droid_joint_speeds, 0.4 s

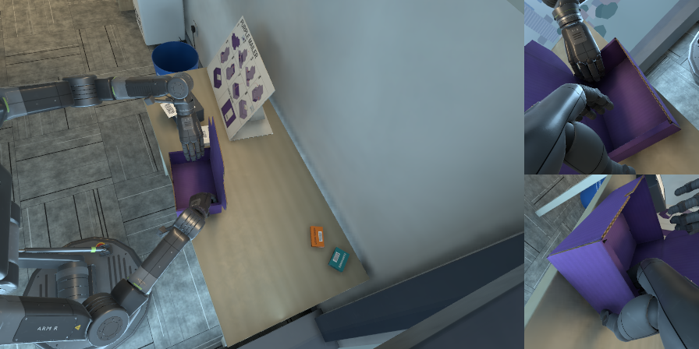R joints 42 11 -45 73 51 -56 -62, 558 9 806, 43 -2 -90, 4 100 0, 5, tips 16 39 123, 21 59 125, 4 59 124, -13 59 121, -28 58 109. L joints 57 33 -42 68 81 -90 -71, 540 231 905, 6 11 -99, 3 99 11, 83, tips 15 1 124, 21 -95 125, 4 -99 125, -13 -97 122, -28 -98 106. Torso joints 324. Base. Camera 460 -434 1862, 27 44 -86, 94 -30 14

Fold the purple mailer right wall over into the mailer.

[0.28, -0.07, 0.07, -0.61, 0.54, -0.08, -0.82, 1.00, -0.002, -0.022, 0.009, 0.002, 0.016, 0.006, 0.000, 0.000, 0.002, 0.000, 0.000, 0.000, 0.000, 0.000, 0.000, -0.01, 0.26, 0.13, 0.05, 0.13, -0.17, -0.14, 0.12, 0.000, 0.003, 0.000, -0.003, -0.001, 0.000, 0.000, 0.004, 0.000, 0.000, 0.000, 0.000, 0.000, 0.000, 0.000, 0.000, -0.001, 0.000, 0.001]
